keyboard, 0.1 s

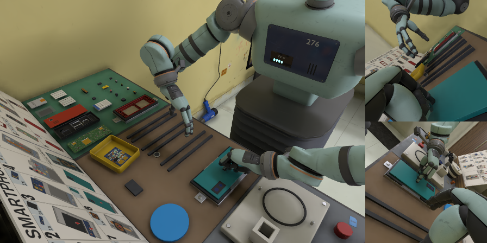R -4 440 521, 0 100 0, 52 0 -85, 81, tips 13 -11 103, 18 89 104, 3 90 105. L 124 509 407, -36 91 22, 83 42 -37, 0, tips 18 -37 67, 14 -43 105, 5 -37 62. Base. Camera 537, 0 64 77, 100 -1 0

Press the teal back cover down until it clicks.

L> a1 r2 index 0 1 0
